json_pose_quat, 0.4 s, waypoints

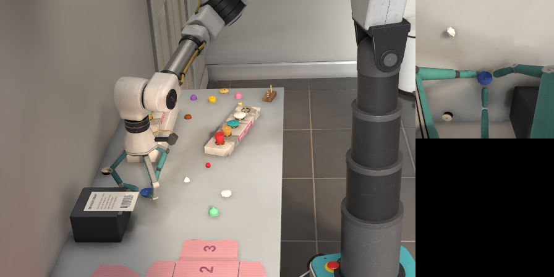R 588 -18 -8, 0 0 -100, 70 71 0, 40, tips 0 -26 168, 23 13 167, -23 13 167. Base. Camera 589 1445 964, -10 -87 -49, -99 15 -8
{"arm": {"position": [0.588, -0.018, -0.008], "rotation": [0.000, -0.380, -0.925, 0.001], "gripper": 0.040, "thumb": [0.000, -0.026, 0.168], "index": [0.023, 0.013, 0.167], "middle": [-0.023, 0.013, 0.167]}, "base": [0.000, 0.000, 0.000]}

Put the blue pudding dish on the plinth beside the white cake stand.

{"arm": {"position": [0.588, -0.018, -0.016], "rotation": [0.000, -0.379, -0.925, 0.001], "gripper": 0.028, "thumb": [0.000, -0.021, 0.168], "index": [0.016, 0.009, 0.167], "middle": [-0.020, 0.012, 0.168]}}
